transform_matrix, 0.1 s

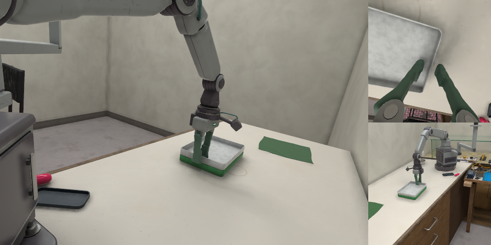R 412 326 44, -1 0 -100, -70 -71 0, 26. Camera 194 -232 315, 25 92 -28, 97 -23 13
matrix: 0.710 -0.704 -0.008 0.412 -0.704 -0.710 0.002 0.326 -0.007 0.004 -1.000 0.044; gripper: 0.026

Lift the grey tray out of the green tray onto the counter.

matrix: 0.710 -0.704 -0.007 0.411 -0.704 -0.710 0.002 0.326 -0.006 0.003 -1.000 0.044; gripper: 0.000
